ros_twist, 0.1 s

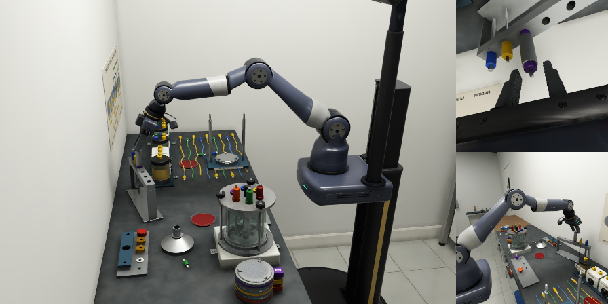R 798 -7 1089, 48 2 -88, -3 100 0, 36. Base. Camera 673 1534 1713, -12 -91 -39, -99 13 0

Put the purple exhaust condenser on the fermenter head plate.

twist: {linear: {x: 0.005, y: -0.004, z: -0.082}, angular: {x: 0.00, y: 0.00, z: 0.00}}
gripper: {position: 0.036}
cmd_vel: {linear: {x: 0.000, y: 0.000}, angular: {z: 0.00}}
